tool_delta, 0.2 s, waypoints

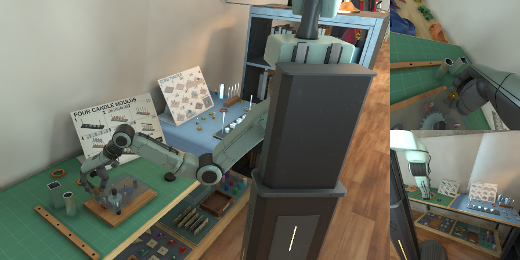R -364 745 880, 0 100 0, -100 0 2, 16, tips 19 39 148, 31 74 149, 8 74 150, -13 52 67. Base. Camera 821, 1 47 88, 100 -3 0

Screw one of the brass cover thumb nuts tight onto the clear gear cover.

R501501499500500536485t504528489i498486495m499485493r500499500 B500500500
